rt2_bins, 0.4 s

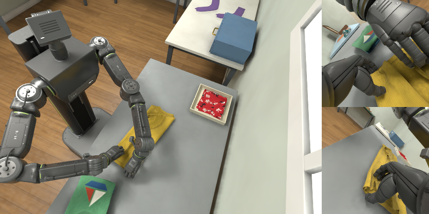R 459 -156 816, 0 8 -100, 3 100 9, 49, tips 12 9 104, 18 70 105, 3 70 105, -11 71 102, -23 72 92. L 572 -160 816, 0 5 -100, 3 100 5, 49, tips 12 -8 104, 18 -70 106, 3 -70 106, -11 -71 102, -23 -73 92. Base. Camera 751 -331 1797, -22 49 -84, 83 55 10

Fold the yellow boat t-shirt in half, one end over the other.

0 128 128 128 128 128 128 110 128 131 128 128 126 128 128 128 128 128 125 128 128 125 128 128 128 127 128 128 128 112 128 124 128 128 129 128 128 130 128 128 132 128 128 132 128 128 128 128
